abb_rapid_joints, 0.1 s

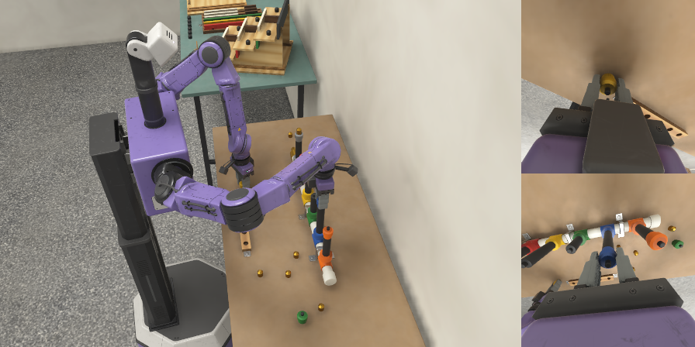R joints 131 55 51 101 81 99 15, 503 -289 1033, 1 -1 -100, -13 -99 0, 30. L joints 136 -10 31 126 -51 -21 108, 320 64 826, 0 0 -100, 31 -95 0, 30. Torso joints 748. Base. Camera 94 -1251 2146, 16 71 -69, 97 -26 -4
T_ROB_R: MoveAbsJ [131.3,54.6,51.1,101.3,80.6,99.2,14.5], vmax, fine, tool0;
T_ROB_R: g_MoveTo 30.3;
T_ROB_L: MoveAbsJ [135.5,-10.3,31.3,126.4,-50.7,-20.8,107.8], vmax, fine, tool0;
T_ROB_L: g_MoveTo 30.4;
Set_torso [747.7];
Set_base [0.0,0.0,0.0];

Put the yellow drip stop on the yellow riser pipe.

T_ROB_R: MoveAbsJ [131.5,54.4,51.0,101.1,81.0,99.9,14.1], vmax, fine, tool0;
T_ROB_R: g_MoveTo 20.5;
T_ROB_L: MoveAbsJ [135.6,-9.8,31.4,126.4,-50.6,-21.2,107.6], vmax, fine, tool0;
T_ROB_L: g_MoveTo 20.6;
Set_torso [746.9];
